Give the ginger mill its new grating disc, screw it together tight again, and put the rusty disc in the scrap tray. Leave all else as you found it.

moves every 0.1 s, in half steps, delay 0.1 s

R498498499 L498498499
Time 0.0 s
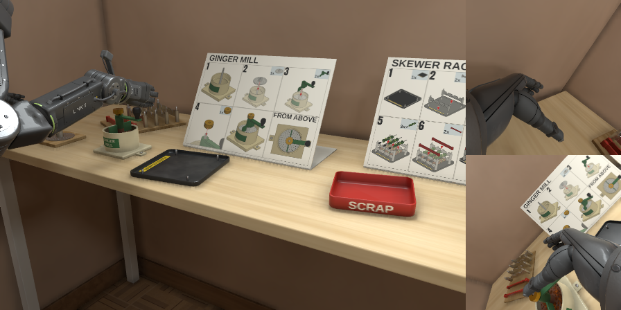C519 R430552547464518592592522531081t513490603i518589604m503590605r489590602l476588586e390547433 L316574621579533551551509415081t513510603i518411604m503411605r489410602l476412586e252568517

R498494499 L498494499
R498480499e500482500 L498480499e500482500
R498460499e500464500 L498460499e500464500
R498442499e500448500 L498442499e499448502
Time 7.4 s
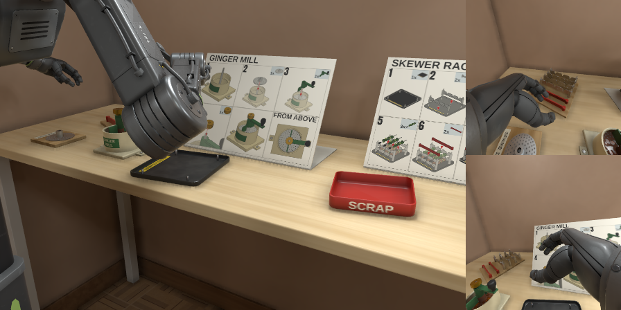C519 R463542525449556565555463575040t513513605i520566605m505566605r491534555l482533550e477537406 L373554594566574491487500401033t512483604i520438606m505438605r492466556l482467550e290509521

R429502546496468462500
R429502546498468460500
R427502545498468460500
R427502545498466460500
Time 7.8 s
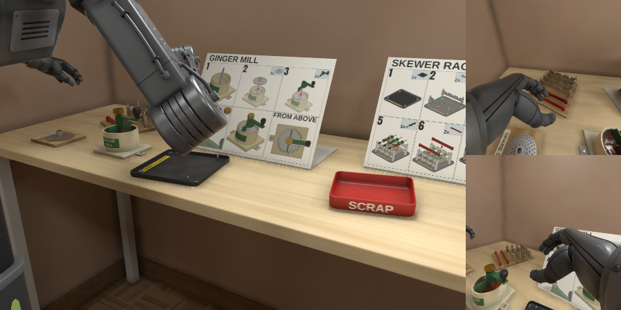C519 R452543532451567556532454583040t513513605i520566605m505566605r491534555l482533550e483539418 L373553594566574491486500401033t512484604i520438606m505438605r492466556l483467550e290509521

R427502545496466459500
R429502546496466459500
R428502548496466459500
R426502547498468460500
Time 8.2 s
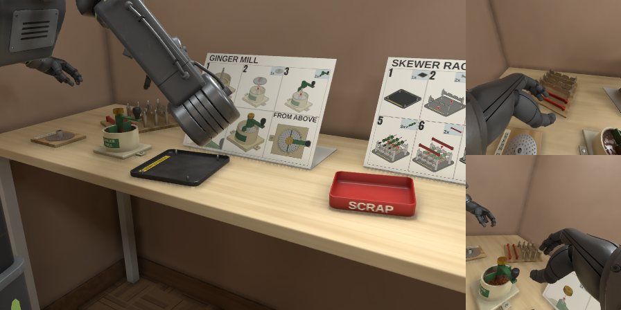C519 R440544539458578546506452587040t513513605i520566605m505566605r491534555l482533550e487540434 L373553594566574491486500401033t512484604i520438606m505438605r492466556l483467550e290509521

R426504547498468460500
R425502546498468460500
R425502546498466460500
R425502546498466460500
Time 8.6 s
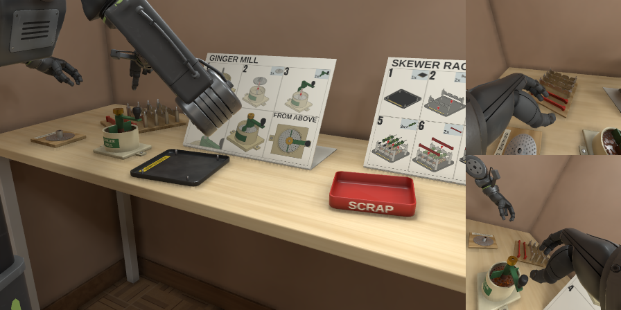C519 R429546547469587539480454587040t513513605i520566605m505566605r491534555l482533550e486540452 L373553594566574491486500401033t512484604i520438606m505438605r492466556l483467550e290509521

R425502546496466462500
R440502535496474469500
R463498522497484480500
R484498508
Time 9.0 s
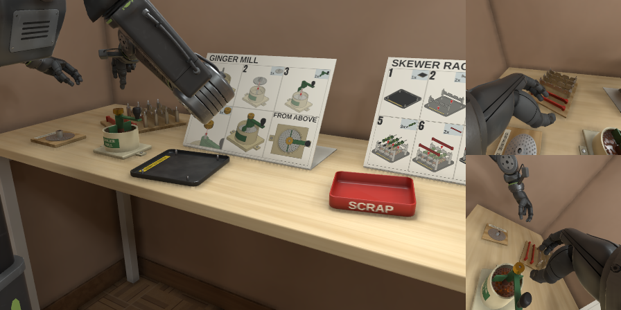C519 R419546553480592534459461583040t513513605i520566605m505566605r491534555l482533550e483539464 L373554594566574491486500401033t512484604i520438606m505438605r492466556l483467550e290509521

R496498499
hold
hold
hold
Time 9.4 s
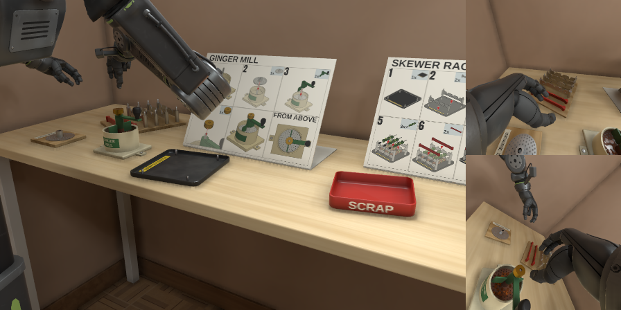C519 R417546554483593533455463581040t513513605i520566605m505566605r491534555l482533550e482538467 L373553594566574491486500401033t512484604i520438606m505438605r492466556l483467550e289509521

hold
L501498496
R501498496 L502496494
hold
hold
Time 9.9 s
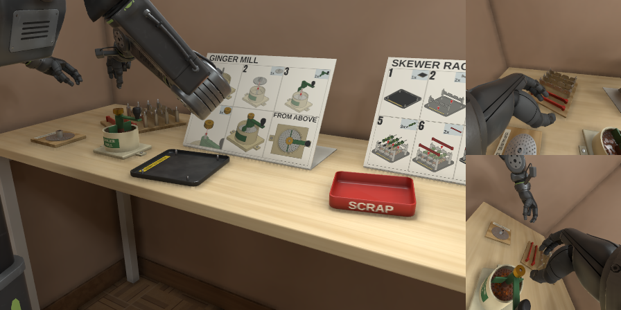C519 R417546554482593533455463581040t513513605i520566605m505566605r491534555l482533550e482538467 L373553594566574491486500401033t512484604i520438606m505438605r492466556l483467550e289509521

hold
hold
Re488510496
Re466528489
Re443544482
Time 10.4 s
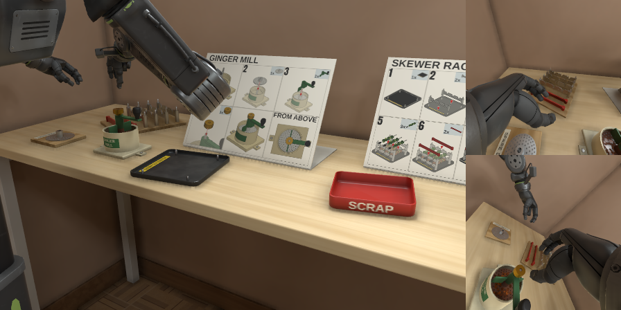C519 R417546554482593533455463581040t513513605i520566605m505566605r491534555l482533550e481540467 L373553594566574491486500401033t512484604i520438606m505438605r492466556l483467550e289508521

Re433548482
hold
hold
hold
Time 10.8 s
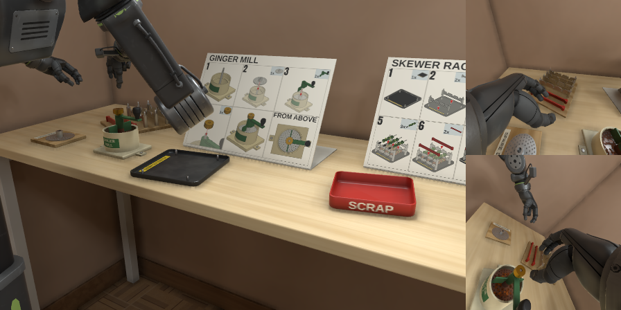C519 R417546554482593532455463581040t513513605i520566605m505566605r491534555l482533550e474545464 L373553594567574491486500401033t512484604i520438606m505438605r492466556l483467550e289509521

hold
hold
hold
R495518509488500493500
R490538523475500486500
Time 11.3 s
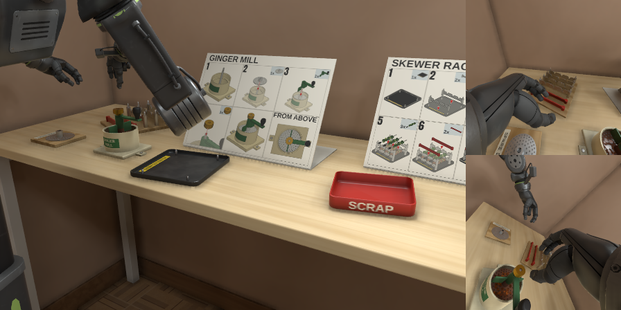C519 R417547554483593532455464582040t513513605i520566605m505566605r491534555l482533550e472546465 L373553594566574491486500401033t512484604i520438606m505438605r492466556l483467550e289509521

R486556535463500482500
R482562539460500480500
R484562538462500481500e482466579
R486560532466500482500e492460572
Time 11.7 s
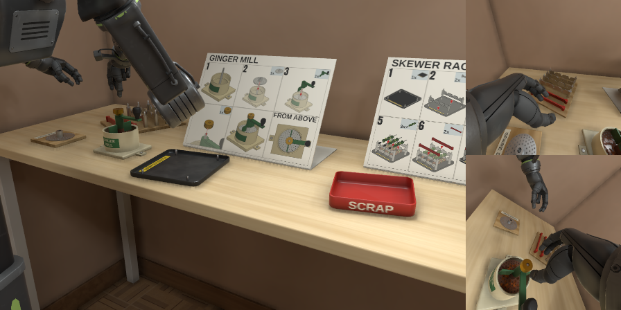C519 R414557560493599512452486587040t513513605i520566605m505566605r491534555l482533550e468543476 L373553594566574491486500401033t512484604i520438606m505438605r492466556l483467550e289509521

R491554521475500486500e505462556
R497550513485500491500e503478532
R501548506e500492513
R503544500
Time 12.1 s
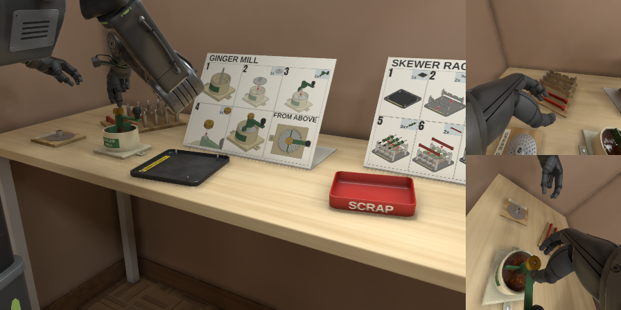C519 R413564562499600501452499588040t513513605i520566605m505566605r491534555l482533550e468539482 L373553594566574491486500401033t512484604i520438606m505438605r492466556l483467550e289508520

R502530497
hold
hold
hold
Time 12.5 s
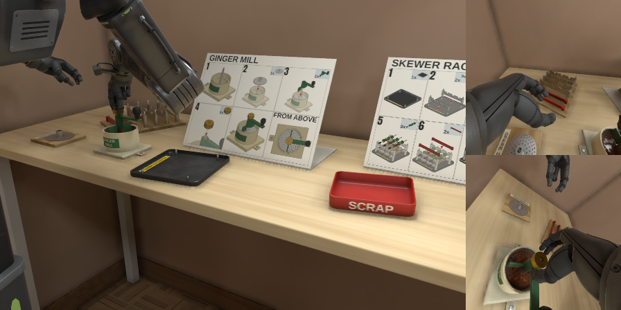C519 R413569562500600500452500588040t513513605i520566605m505566605r491534555l482533550e468539482 L373553594567574491486500401033t512484604i520438606m505438605r492466556l483467550e289508520

R501500498
hold
Rt500503500i500498501m500497500
Rt500509500i500492501m500491500
R501500498498502499500t500512500i500488500m500488500
Rt500512500i500487500m500488500
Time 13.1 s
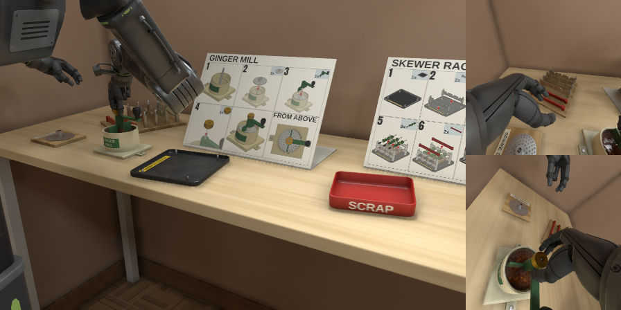C519 R413570562500600500452499588035t513516605i520564606m505563605r491534555l482533550e468539482 L373553594567574491486500401033t512484604i520438606m505438605r492466556l483467550e289508520

Rt500502499i500498499m500499499
R501500498500500500500t501514496i499495498m500495497r500500499l500500499
Rt503526490i498489496m500490494r500500497l501500498
Rt504531487i498486495m499487494
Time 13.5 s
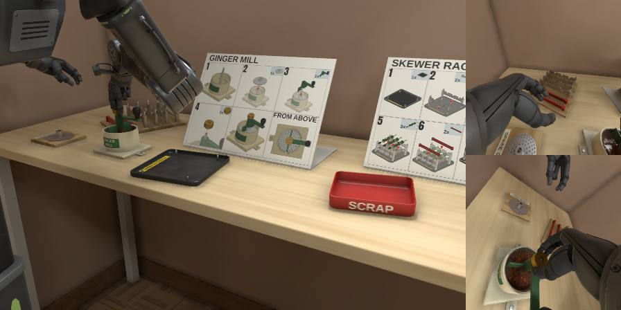C519 R413570563500600500452500588024t512521604i520557605m505557605r491534555l482533550e467539482 L373553594567574491486500401033t512484604i520438606m505438605r492466556l483467550e289508521

R501498498500496500500l501500498
R500498500500482500500t504531487i498484495m499485494r500500498l501500498
R500498500500464500500r500500498
R500498500502450501500r500500498l500500498
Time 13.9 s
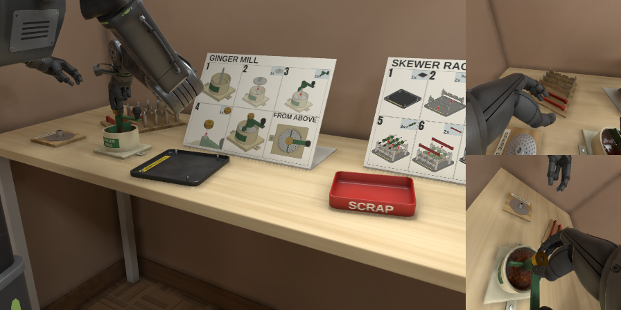C519 R413570563500600500448501586022t512522604i520557605m504556604r492534552l483533547e468538483 L373553594567574491486500401033t512484604i520438606m505438605r492466556l483467550e289508521

R501498498502442501500
R500498497502440501500i498483495m500487495r500500498l500500498
R500498497500438500500
R500498497500438500500t498531486m501489495r500501498l500501498
